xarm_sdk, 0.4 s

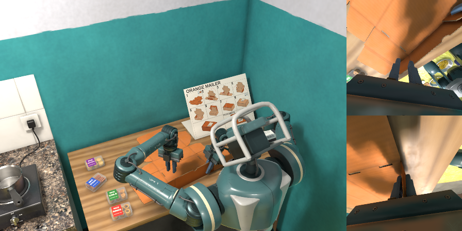R 385 -66 29, 1 41 -91, -100 0 -1, 10. L 415 124 112, -10 5 -99, -85 -52 6, 22. Base. Camera -595 666 1252, 71 -40 -58, -51 -86 -3
right.set_servo_cartesian([384.9, -66.2, 28.9, -179.3, 24.3, -89.4])
right.set_gripper_position(77)
left.set_servo_cartesian([415.0, 124.4, 111.9, 176.6, 5.3, -58.9])
left.set_gripper_position(167)
base.move(0.0, 0.0, 0.0)

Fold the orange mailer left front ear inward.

right.set_servo_cartesian([384.3, -66.3, 27.1, -179.6, 24.0, -89.5])
right.set_gripper_position(72)
left.set_servo_cartesian([342.2, 142.7, 105.8, 178.9, 0.6, -84.1])
left.set_gripper_position(0)
base.move(-0.1, 0.0, 0.0)
